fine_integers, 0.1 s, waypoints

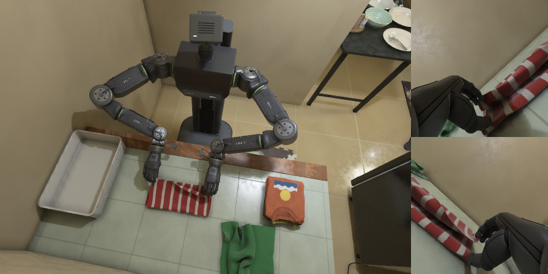R 559 -138 896, 59 1 -81, 81 2 59, 29, tips 13 19 104, 18 60 105, 3 59 105, -10 60 102, -23 62 92. L 570 107 895, 59 -3 -81, -81 4 -59, 28, tips 13 -19 104, 18 -60 105, 4 -60 105, -11 -60 102, -23 -62 91. Base. Camera 830 125 1909, -46 -6 -89, -18 98 2
55864,-13792,89620,18366,18848,6134,2863,1309,1863,10399,1782,6027,10521,330,5946,10500,-1007,5999,10189,-2274,6151,9151,56979,10712,89454,-18205,19049,-6222,2835,1278,-1897,10421,1770,-5965,10523,382,-6018,10525,-1082,-5975,10228,-2333,-6152,9147,0,0,0

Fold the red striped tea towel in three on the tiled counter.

55359,-13789,89685,18379,18857,6102,1912,1350,2885,10198,1769,5842,10446,326,5652,10406,-1009,5602,10189,-2280,5745,9161,56388,10684,89584,-18296,19161,-6013,2850,1265,-1861,10459,1835,-6030,10516,385,-6007,10526,-1094,-5913,10218,-2351,-6158,9166,18,4,1
